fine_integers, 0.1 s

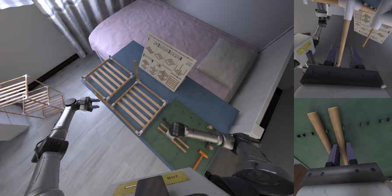R 215 -185 25, 0 0 -100, 62 -78 0, 21. L 494 306 110, -11 -99 0, 99 -11 0, 36. Base. Camera 215 -10 785, 36 -6 -93, -17 -98 0
21499,-18512,2507,-29629,-10333,34,2100,49413,30636,11000,12939,11513,-12918,3632,0,0,0

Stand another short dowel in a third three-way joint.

21515,-18521,2029,-29627,-10343,30,36,49438,30672,11019,12941,11512,-12916,3632,-7,-10,0
